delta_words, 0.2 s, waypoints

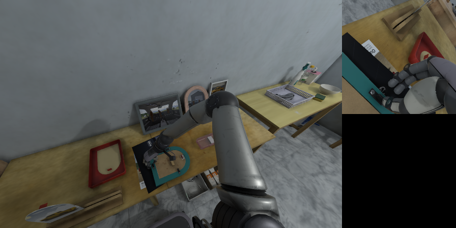R -106 629 264, 0 100 0, -93 0 -37, 14, tips 12 26 104, 20 53 105, 5 52 105, -8 34 55. Base. Head -22 44. Camera 682, 0 69 72, 100 0 0

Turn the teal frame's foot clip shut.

R right 1 down 1 away 1 tipaway 0 close 1t500500500i500500500m500500500r500500499 B500500500 E501500
